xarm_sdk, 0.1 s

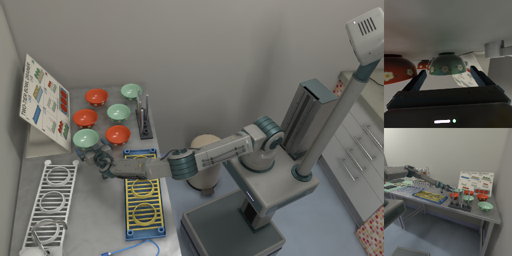R 674 -424 854, 12 -93 -34, 99 13 0, 110. Base. Camera 840 585 2047, -40 -56 -72, -87 47 11
arm.set_servo_cartesian([674.3, -424.1, 854.3, -179.9, 70.0, 97.6])
arm.set_gripper_position(850)
base.move(0.0, 0.0, 0.0)

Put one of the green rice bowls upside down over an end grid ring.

arm.set_servo_cartesian([674.6, -442.0, 839.1, -180.0, 70.0, 97.6])
